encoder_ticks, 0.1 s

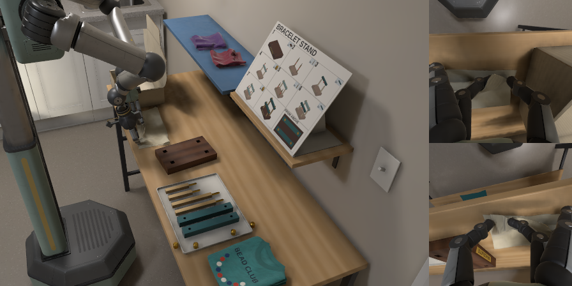R joints 64 14 -126 102 -54 -49 94, 344 -77 32, 27 -4 -96, 14 99 0, 25, tips 0 -22 145, 23 100 131, 0 21 146, -23 98 133. L joints 63 23 -116 98 -62 -39 69, 384 138 40, 14 14 -98, 9 98 15, 21, tips 0 20 145, 23 -97 134, 0 -19 146, -23 -101 130. Torso joints 937. Base. Camera 76 -1490 1113, 33 72 -61, 92 -39 3
2774,2208,610,3210,1438,1487,3121,25,0,-22,145,23,100,131,0,21,146,-23,98,133,2768,2309,724,3160,1344,1600,2837,21,0,20,145,23,-97,134,0,-19,146,-23,-101,130,937,0,0,2048

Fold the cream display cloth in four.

2775,2211,607,3211,1444,1487,3116,26,0,-23,145,23,103,129,0,22,147,-23,102,129,2768,2308,725,3160,1342,1599,2839,23,0,21,145,23,-101,130,0,-19,147,-23,-103,129,937,0,0,2048
